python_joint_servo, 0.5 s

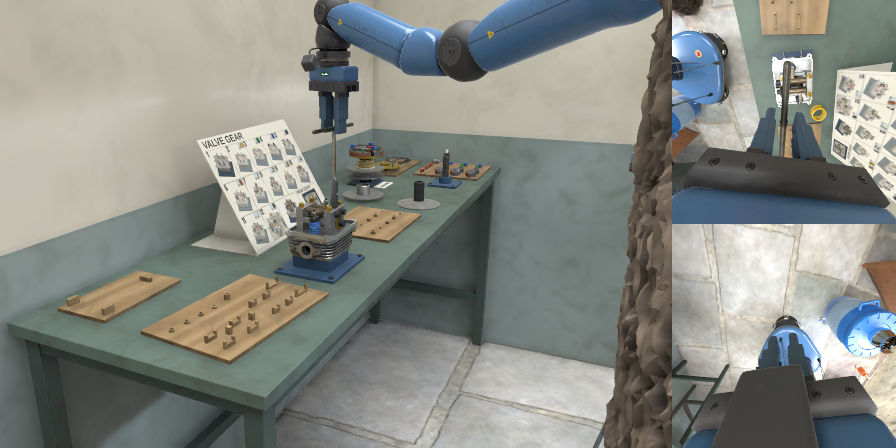R joints 53 -1 111 0 -110 1, 284 -488 96, 0 0 -100, -81 -58 0, 16. L joints -3 62 48 0 -109 -87, 728 185 314, 0 0 -100, 100 1 0, 26. Torso joints 724. Base. Camera -104 1084 484, 65 -70 -30, -74 -68 0
right.servo_j([0.930, -0.019, 1.943, 0.001, -1.927, 0.018])
right.gripper.move(0.016)
left.servo_j([-0.047, 1.074, 0.833, 0.000, -1.907, -1.510])
left.gripper.move(0.026)
torso.move(0.724)
base.move(0.000, 0.000, 0.000)

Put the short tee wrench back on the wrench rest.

right.servo_j([0.930, -0.020, 1.944, 0.001, -1.927, 0.018])
right.gripper.move(0.015)
left.servo_j([-0.038, 1.051, 0.947, 0.031, -1.969, -1.444])
